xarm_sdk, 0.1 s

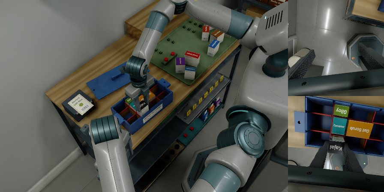R 510 99 119, 0 0 -100, -33 -94 0, 42. L 391 449 271, 0 0 -100, 9 -100 0, 128. Base. Camera 116 669 1087, 34 -51 -79, -88 -47 -8
right.set_servo_cartesian([509.5, 99.0, 119.0, 179.9, 0.0, -19.4])
right.set_gripper_position(279)
left.set_servo_cartesian([391.1, 449.4, 271.4, -180.0, 0.0, 4.9])
left.set_gripper_position(850)
base.move(0.0, 0.0, 0.0)

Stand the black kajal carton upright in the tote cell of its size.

right.set_servo_cartesian([509.2, 99.4, 94.1, 179.9, -0.1, -19.4])
right.set_gripper_position(264)
left.set_servo_cartesian([391.1, 449.3, 271.3, -179.9, 0.0, 4.9])
base.move(0.1, 0.1, 0.0)
